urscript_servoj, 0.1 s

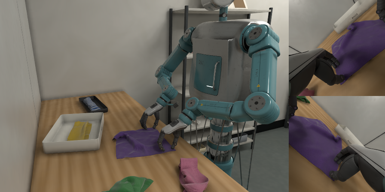R joints 30 35 -77 112 -10 -77 84, 388 -122 17, 11 0 -99, 99 -6 11, 34, tips 14 23 124, 21 72 125, 4 72 125. L joints 36 35 -80 109 -7 -70 81, 403 111 17, 11 -1 -99, -99 6 -11, 34, tips 14 -23 124, 21 -72 126, 4 -72 126. Torso joints 366. Base. Camera 839 913 532, -36 -89 -29, -92 38 -2
servoj([0.5296, 0.6044, -1.3357, 1.9477, -0.1784, -1.3385, 1.4673]) # right
rq_move(164) # right
set_thumb([0.014, 0.023, 0.124]) # right
set_index([0.021, 0.072, 0.125]) # right
set_middle([0.004, 0.072, 0.125]) # right
servoj([0.6213, 0.6147, -1.4005, 1.9092, -0.1143, -1.2275, 1.4183]) # left
rq_move(164) # left
set_thumb([0.014, -0.023, 0.124]) # left
set_index([0.021, -0.072, 0.126]) # left
set_middle([0.004, -0.072, 0.126]) # left
set_torso([0.366])
set_base([0.000, 0.000, 0.0000])

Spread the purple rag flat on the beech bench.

servoj([0.5268, 0.6020, -1.3384, 1.9367, -0.1836, -1.3323, 1.4706]) # right
rq_move(175) # right
set_thumb([0.015, 0.027, 0.124]) # right
set_index([0.021, 0.069, 0.125]) # right
set_middle([0.004, 0.070, 0.125]) # right
servoj([0.6182, 0.6138, -1.4030, 1.8986, -0.1198, -1.2189, 1.4213]) # left
rq_move(184) # left
set_thumb([0.016, -0.029, 0.123]) # left
set_index([0.021, -0.067, 0.125]) # left
set_middle([0.004, -0.069, 0.125]) # left
